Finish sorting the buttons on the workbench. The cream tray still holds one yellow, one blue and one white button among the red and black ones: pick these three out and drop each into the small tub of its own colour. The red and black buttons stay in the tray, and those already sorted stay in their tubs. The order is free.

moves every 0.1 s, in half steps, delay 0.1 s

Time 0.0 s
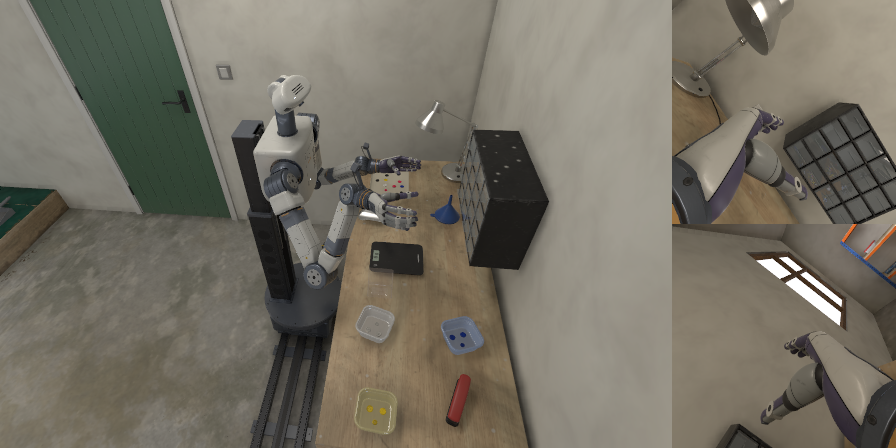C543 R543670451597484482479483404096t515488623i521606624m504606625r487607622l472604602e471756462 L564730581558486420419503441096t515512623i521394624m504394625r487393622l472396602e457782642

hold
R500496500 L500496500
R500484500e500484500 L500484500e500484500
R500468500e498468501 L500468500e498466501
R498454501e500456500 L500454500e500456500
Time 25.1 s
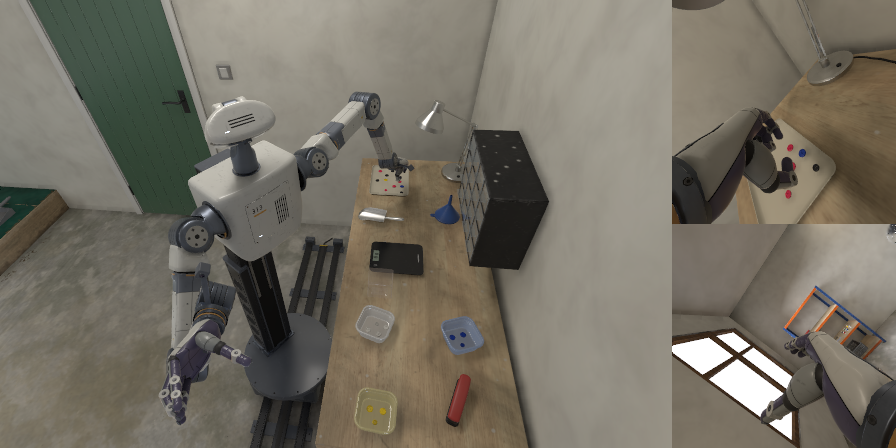C543 R441644316570484430429483432096t515488623i521606624m504606625r487607622l472604602e388730366 L566773626510598515449518416018t517476607i517429608m506457574r490460566l479461559e517658578

L511544542483496511500
L508532527489500508500
L505522518493500504500
hold
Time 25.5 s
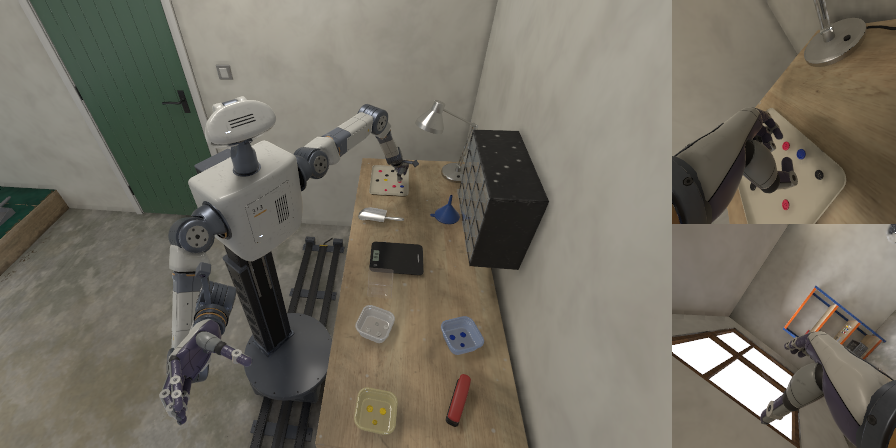C543 R441644316570484430429483432096t515488623i521606624m504606625r487607622l472604602e388730366 L569783635500600501451501413018t517476607i517429608m506457574r490460566l479461559e524671574

L502504504
hold
L500500500
hold
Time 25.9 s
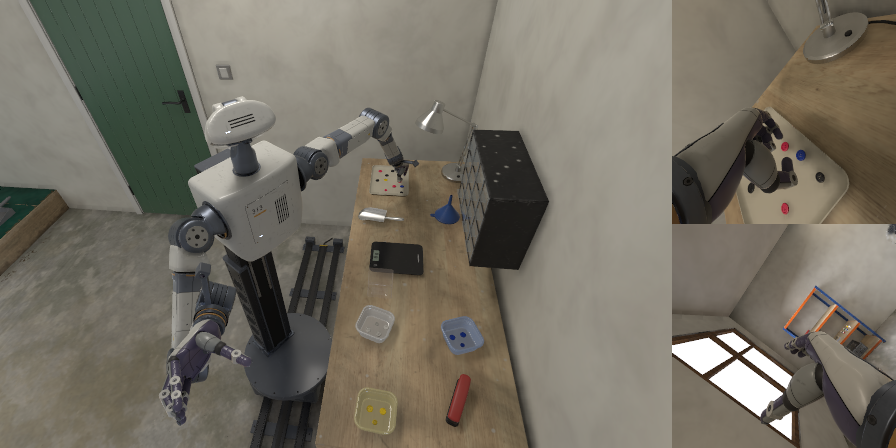C543 R441644316570484430429483432096t515488623i521606624m504606625r487607622l472604602e388730366 L569784636500600500451500413018t517476607i517429608m506457574r490460566l479461559e524672574

hold
hold
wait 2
L498500501498500501500
hold
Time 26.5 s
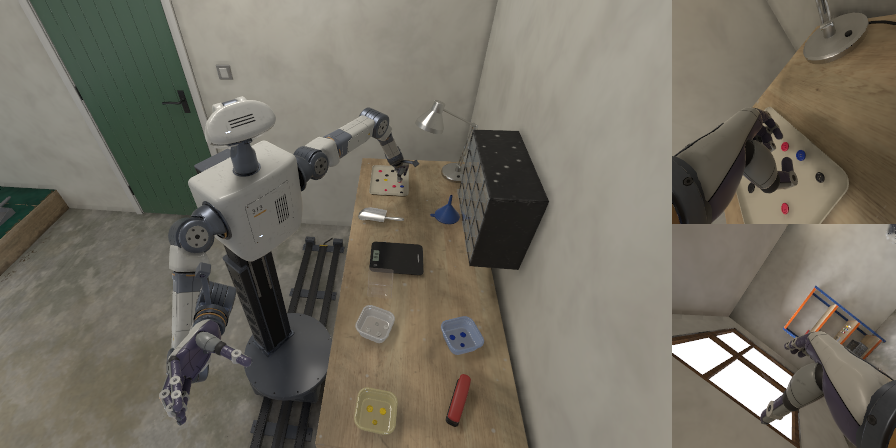C543 R441644316570484430429483432096t515488623i521606624m504606625r487607622l472604602e388730366 L569784636500600500451500413018t517476607i517429608m506457574r490460566l479461559e524672574

hold
hold
L500512500
L500526500
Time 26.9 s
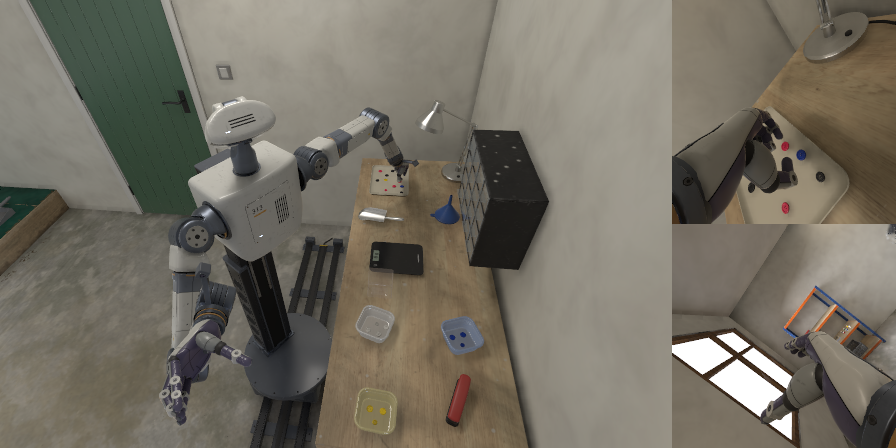C543 R441644316570484430429483432096t515488623i521606624m504606625r487607622l472604602e388730366 L568785636500600500451500413018t517476607i517429608m506457574r490460566l479461559e524673574

L500540500
L500550500
L500546500
L500536500
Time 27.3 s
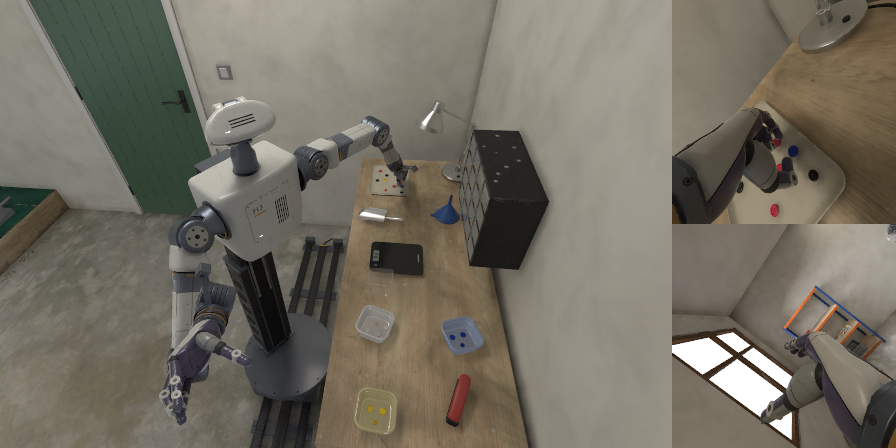C543 R441644316570484430429483432096t515488623i521606624m504606625r487607622l472604602e388730366 L568793635500600500451499413018t517476607i517429608m506457574r490460566l479461559e525680573

L500526500
L500520500
L503510501
hold
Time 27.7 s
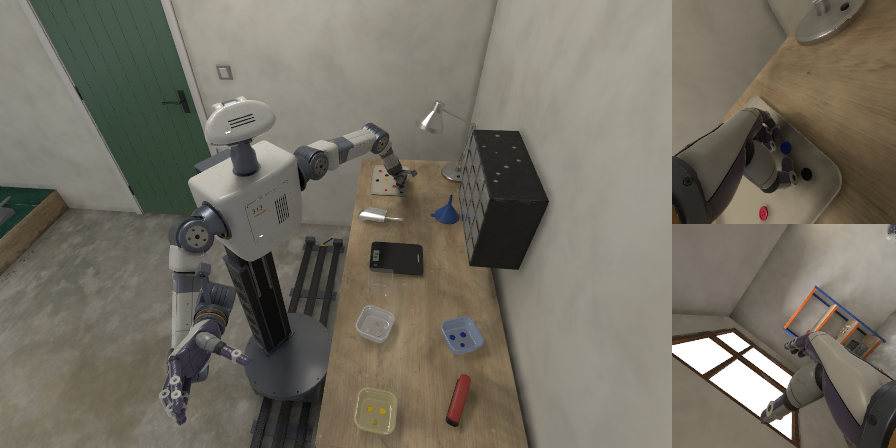C543 R441644316570484430429483432096t515488623i521606624m504606625r487607622l472604602e388730366 L568798636500600500451500413018t517476607i517430608m506457574r490460566l479461559e525687572

hold
L500504500501500502500t501495500i500505500
hold
hold
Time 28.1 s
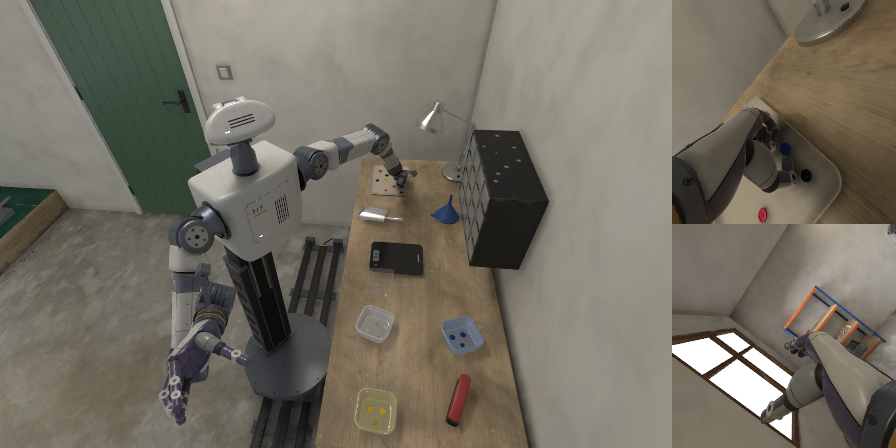C543 R441644316570484430428483432096t515488623i521606624m504606625r487607622l472604602e388730366 L568798636500600501451501413014t517474607i517432607m506457574r490460566l479461559e525688571

Li500504501
Li500504501
Lt500498500i500505500
Lt500497500i501505500
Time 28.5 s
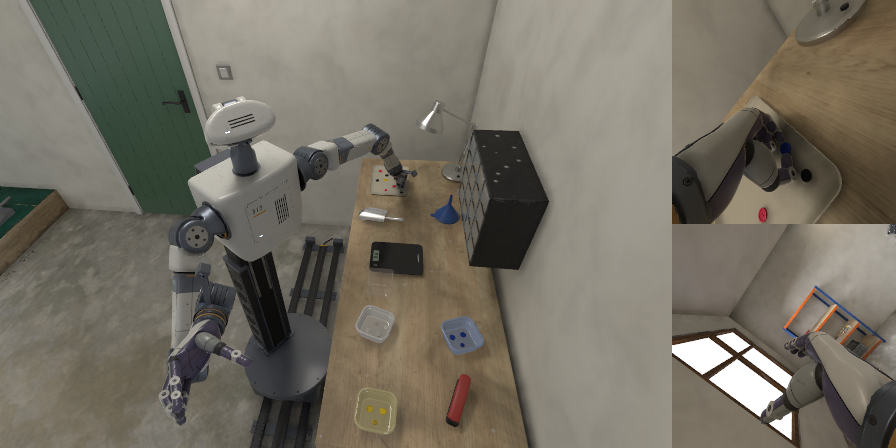C543 R441644316570484430429483432096t515488623i521606624m504606625r487607622l472604602e388730366 L568798636500600501451501413008t517470607i518438608m506457574r490460566l479461559e525688571

L499504498t500498500i500501500
Lt500499499i500502499m500500499r500500499
Lt500497498i500503498m500500497r500500497l500500498
Ll501500497
L498496501i501504499m500500497r500500497
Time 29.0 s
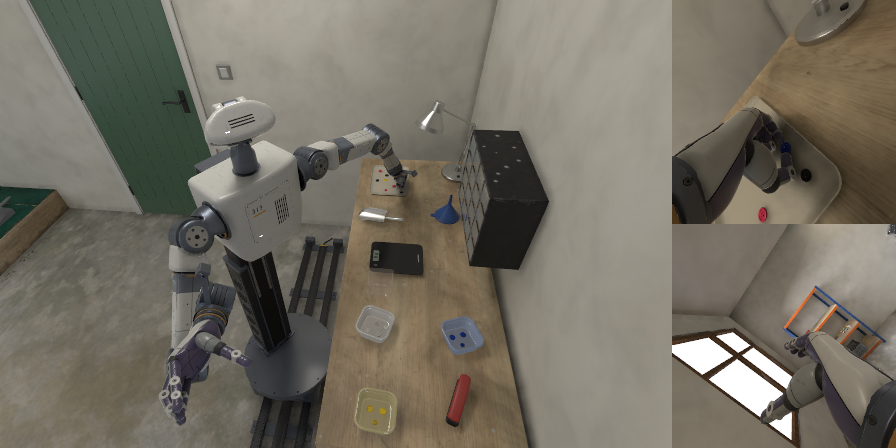C543 R441644316570484430429484432096t515488623i521606624m504606625r487607622l472604602e388730366 L568798636500600501451500413007t517470606i518439607m506457573r490460565l479461559e525688571

L498488501m500500497r500500497l501499497
L500482500m500500497r500500497
L500478500t500499499i500503499m500500497
L500472500r500499499l500499499
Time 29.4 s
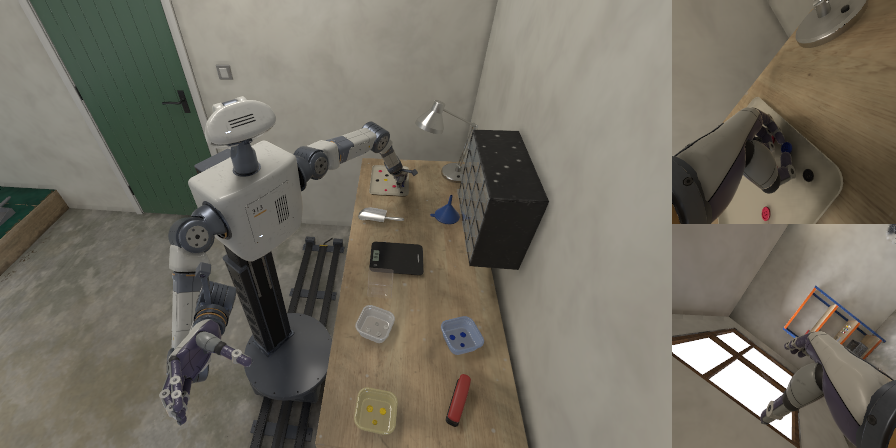C543 R441644316570484430429483432096t515488623i521606624m504606625r487607622l472604602e388730366 L568796636499600500451500413006t518469606i518439608m507457568r490460561l479460555e525684572

L499466498
L500460500
L500458500
L497466499
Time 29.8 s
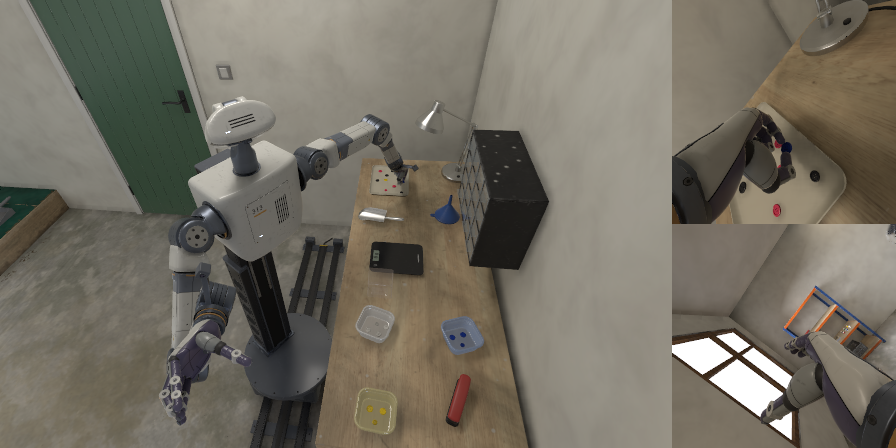C543 R441644316570484430428483432096t515488623i521606624m504606625r487607622l472604602e388730366 L568788636500600501452500413006t518469606i518439608m507457567r490459560l479460554e525675574

L497476499
L499488498
hold
hold
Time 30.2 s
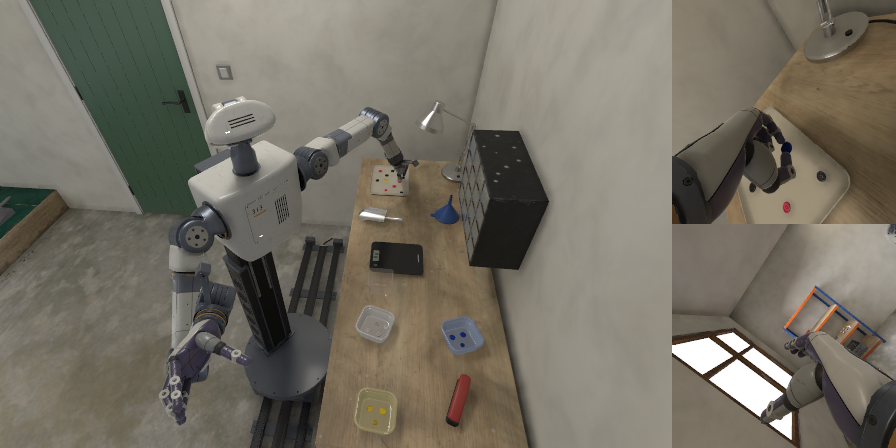C543 R441644316570484430428483432096t515488623i521606624m504606625r487607622l472604602e388730366 L568784636500600500451500413006t518469606i518439608m507457567r490459560l479460554e524672574

hold
hold
L499494494504502498500
L500488487507504496500
L501478477510508490500e483464511
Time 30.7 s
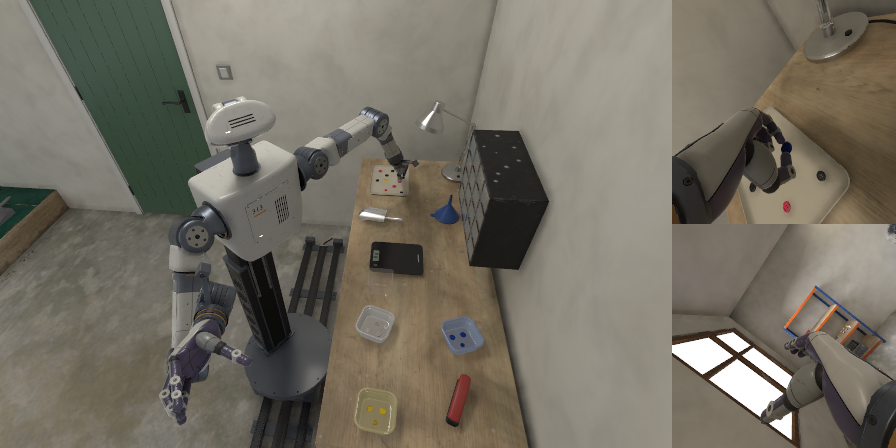C543 R441644316570484430429483432096t515488623i521606624m504606625r487607622l472604602e388730366 L568783635500600501451501413006t518469606i518439608m507457567r490459560l479460554e524671575

L499470469516510487500
L499462457518512483500
L502456449522516481500
L502452444525518479500e461468524
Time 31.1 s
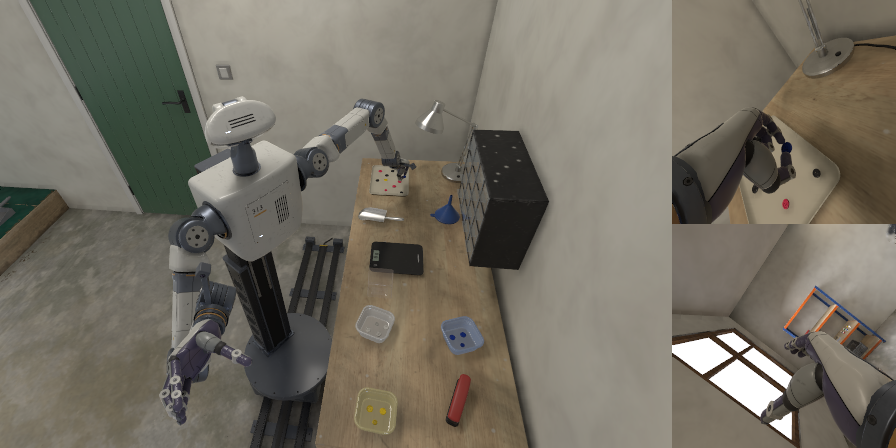C543 R441644316570484430428483432096t515488623i521606624m504606625r487607622l472604602e388730366 L569776627511598514445518418006t518469606i518439608m507457567r490459560l479460554e518660578

L501452443525518479500t500499500i501504498e465472519
L499452444525516479500t500498500i501505498
L500452441525518479500t500497499i501506497m500499499r500499499
L503456430524520480500m500499498r500499498l500500499
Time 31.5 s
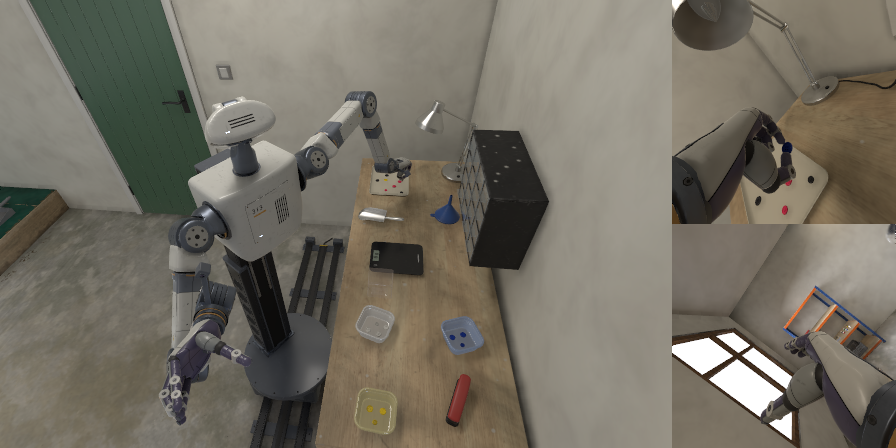C543 R441644316570484430428483432096t515488623i521606624m504606625r487607622l472604602e388730366 L569766617526592528440539430006t518469607i518439608m507457567r490459560l479460554e513656581

L504462418520520482500l500499499
L503476405512520489500i501505498l500499499
L506490397505522497500m500500499r499499499
L508500393503522501500
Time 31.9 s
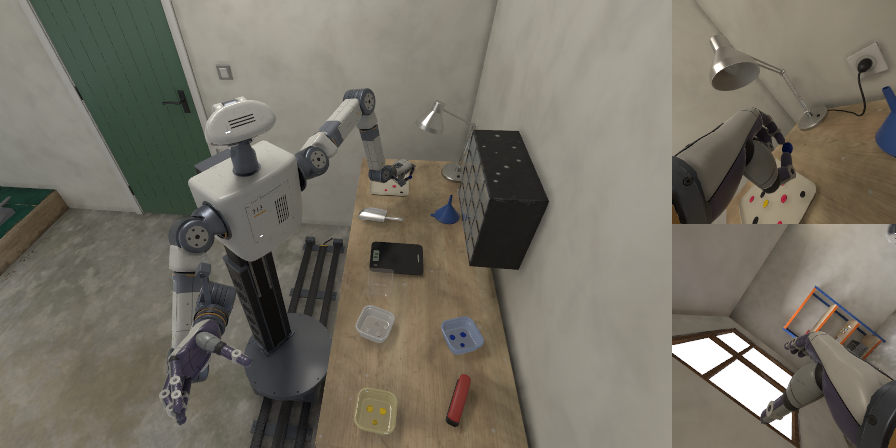C543 R441644316570484430428483432096t515488623i521606624m504606625r487607622l472604602e388730366 L571758600542584535437555445006t518469607i518440608m507456565r490458558l479459553e512654581

L509502391501522502500
L508502389499522503500
L507502391498522501500
L506500394498524501500i501504498m500500501
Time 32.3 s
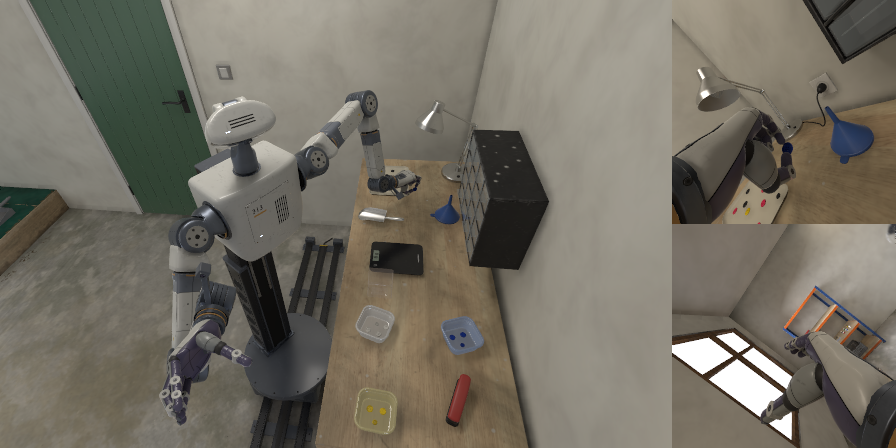C543 R441644316570484430428483432096t515488623i521606624m504606625r487607622l472604602e388730366 L573757576546584529428555457006t518469607i518440608m507456564r490458558l478458553e514657581

L509500391498526501500t500497498r500500501l500501500
L508500393499526503500t500498498m500500502r500501501l501501501
L507502391498528501500r500501502
L506500390498528501500m500500502l501500501
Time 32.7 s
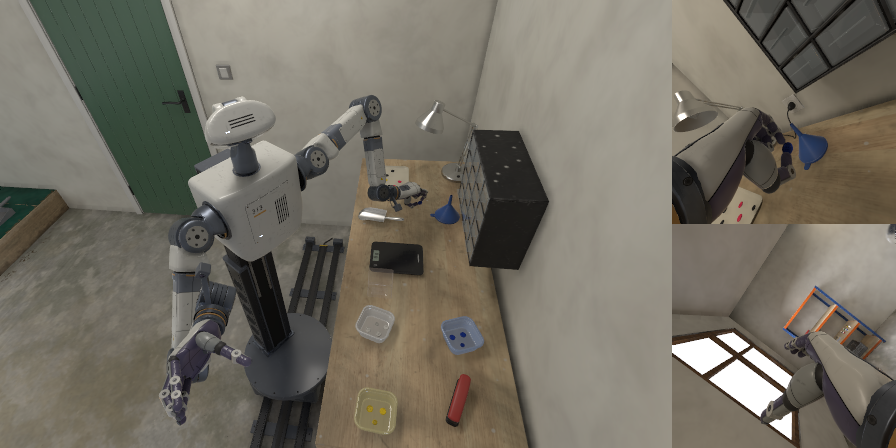C543 R441644316570484430428483432096t515488623i521606624m504606625r487607622l472604602e388730366 L575757552550584520421553470006t518469607i518439608m507456566r490458558l478459553e518662579

L504500391498528501500l500500501
L499500394500528500500
L496502391500530500500
L491502391498530501500
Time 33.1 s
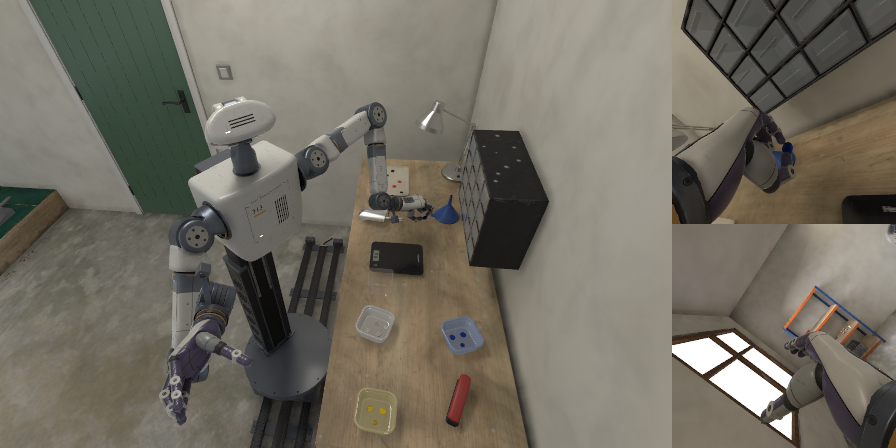C543 R441644316570484430428483432096t515488623i521606624m504606625r487607622l472604602e388730366 L576757529552585509416553487006t518469607i518439608m507456567r490458560l478460554e522668576

L487500391498530501500
L483500393500530500500
L483500393500530500500
L482500391500530500500
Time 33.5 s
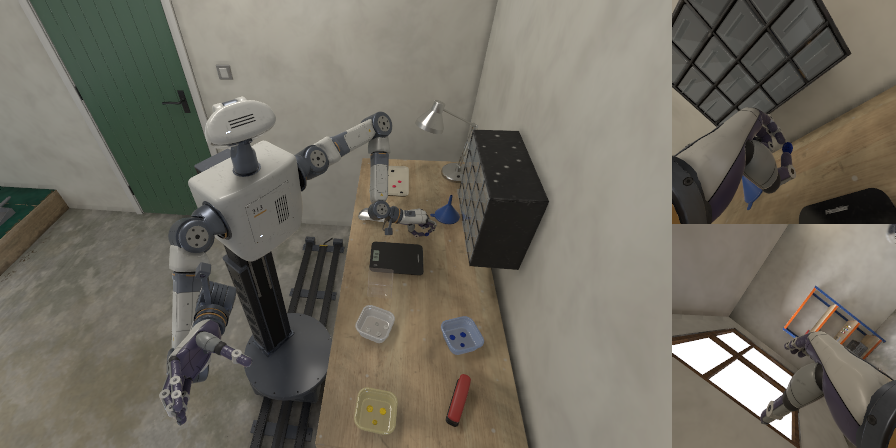C543 R441644316570484430428483432096t515488623i521606624m504606625r487607622l472604602e388730366 L573757502552585496415553508006t518469607i518439608m507456567r490458560l478460554e529679570

L483500393500530500500
L483500393500530500500
L485500392498528501500
L484500395498528501500
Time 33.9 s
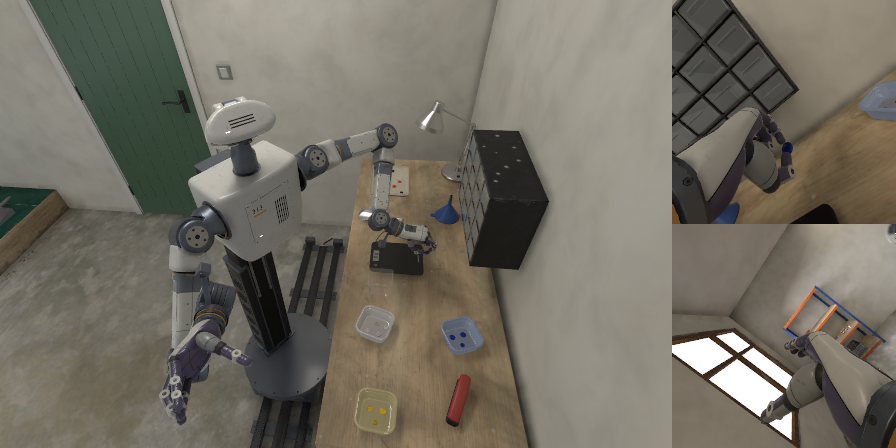C543 R441644316570484430428483432096t515488623i521606624m504606625r487607622l472604602e388730366 L569757478550585485419553527006t518469607i518439608m507456567r490458560l478460554e534688562

L486500394499528498500
L489502392499528498500e525534445
L497504394497528499500e526526443
L520510398496528497500
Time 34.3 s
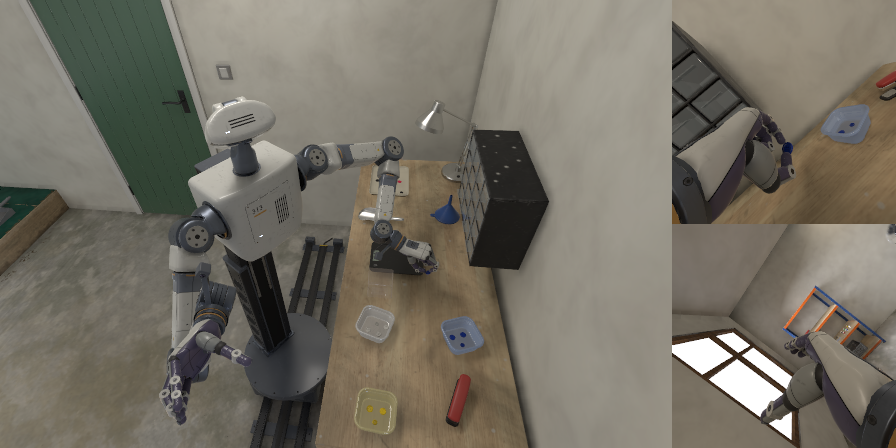C543 R441644316570484430428483432096t515488623i521606624m504606625r487607622l472604602e388730366 L567758454546585474427553542006t518469607i518439608m507456567r490458560l478460554e539695550

L543520406495526496500
L556524415495524496500t500497498
L561524424496522497500m500500499
L556522436496520497500i500505498r500500499l501500499e511516453
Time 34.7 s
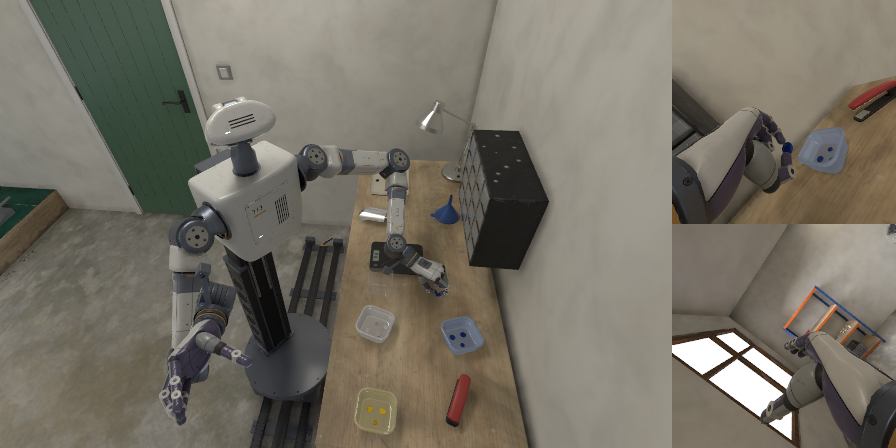C543 R441644316570484430428483432096t515488623i521606624m504606625r487607622l472604602e388730366 L576762434543583464437556554006t518469607i518439608m507456567r490458560l478460554e542701539

L546518450496516497500t501496498m500500498r500499498e508514459
L533512464498512496500l500499498e504512470
L522510477499508498500i501505497m500500498e502510478
L512504489t500497498m500500499
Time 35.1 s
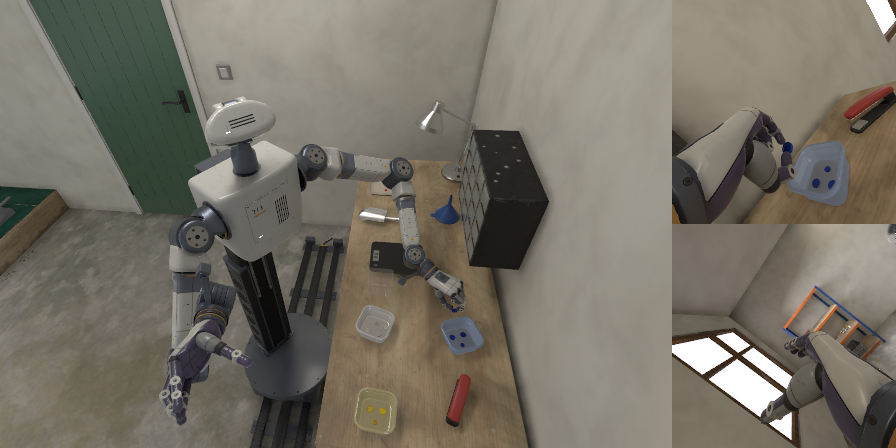C543 R441644316570485430428483432096t515488623i521606624m504606625r487607622l472604602e388730366 L584765424540582458444558559006t518469607i518439608m507456566r490458558l479459553e544703533

Lt500498499i501504498m500500501l501500501
Lr500501501l501501501
Lt499498499m500500502r500501502l501501502
L502502499
